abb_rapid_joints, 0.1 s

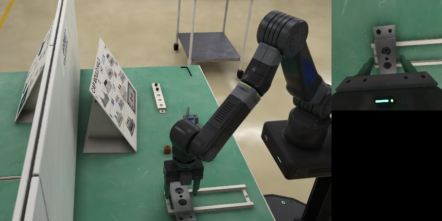R joints -30 51 77 0 52 119, 576 220 46, 0 0 -100, -100 -1 0, 76. Torso joints 444. Base. Camera 797 1026 917, -16 -81 -56, -99 17 4
MoveAbsJ [-29.8,51.1,77.2,-0.2,51.6,119.4], vmax, fine, tool0;
g_MoveTo 76.1;
Set_torso [443.7];
Set_base [0.0,0.0,0.0];

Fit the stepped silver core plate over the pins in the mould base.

MoveAbsJ [-29.9,52.4,77.5,-0.2,50.1,119.5], vmax, fine, tool0;
Set_base [0.0,-0.1,0.0];
